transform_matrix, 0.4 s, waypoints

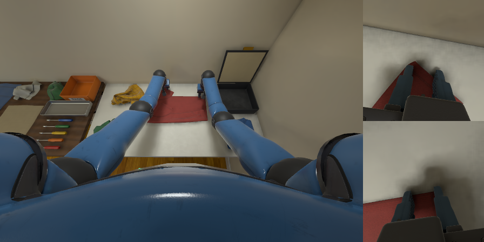R 697 -157 18, 17 0 -99, 0 -100 0, 33. L 770 135 21, 41 -1 -91, -1 -100 0, 33. Base. Head 0 63. Camera 94 0 763, 46 0 -89, 0 -100 0
right matrix: 0.986 -0.003 0.169 0.697 -0.003 -1.000 0.000 -0.157 0.169 0.000 -0.986 0.018; gripper: 0.033
left matrix: 0.913 -0.007 0.408 0.770 -0.005 -1.000 -0.006 0.135 0.408 0.003 -0.913 0.021; gripper: 0.033
base: 0.000 0.000 0.000
head: 0.003 1.098

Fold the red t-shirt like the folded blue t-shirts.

right matrix: 0.985 -0.003 0.171 0.698 -0.003 -1.000 0.000 -0.157 0.171 0.000 -0.985 0.014
left matrix: 0.913 -0.007 0.408 0.771 -0.005 -1.000 -0.006 0.135 0.408 0.004 -0.913 0.016
